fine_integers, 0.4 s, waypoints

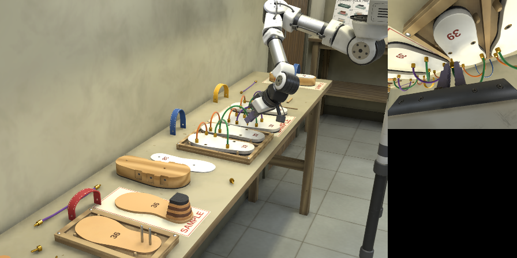R 589 189 77, 63 -21 -74, 33 94 1, 11. Base. Camera 74 1677 659, 42 -83 -37, -89 -45 0
58893,18874,7656,4139,23783,-1406,1058,0,0,0

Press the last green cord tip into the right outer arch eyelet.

58679,18837,7069,3830,23255,-1434,3,-6,7,0
